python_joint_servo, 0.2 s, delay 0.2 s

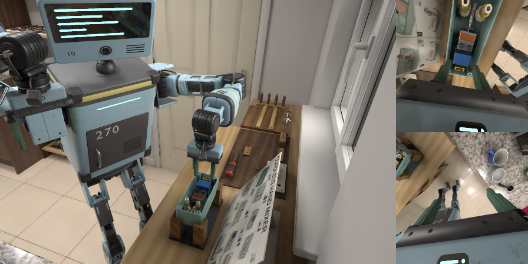R joints 11 138 34 112 143 -90 39, 328 -281 417, 0 0 -100, 0 -100 0, 110. L joints 114 32 -96 102 -83 87 8, 461 126 166, 0 0 -100, -88 -47 0, 50. Torso joints 483. Base. Camera 990 -383 760, -64 58 -50, 66 75 2
right.servo_j([0.184, 2.410, 0.597, 1.947, 2.498, -1.578, 0.687])
right.gripper.move(0.110)
left.servo_j([1.993, 0.560, -1.670, 1.786, -1.450, 1.527, 0.140])
left.gripper.move(0.050)
torso.move(0.483)
base.move(0.000, 0.000, 0.000)

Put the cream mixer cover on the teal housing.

right.servo_j([0.183, 2.411, 0.597, 1.948, 2.498, -1.576, 0.688])
left.servo_j([1.992, 0.734, -1.678, 1.839, -1.466, 1.541, -0.243])
left.gripper.move(0.097)
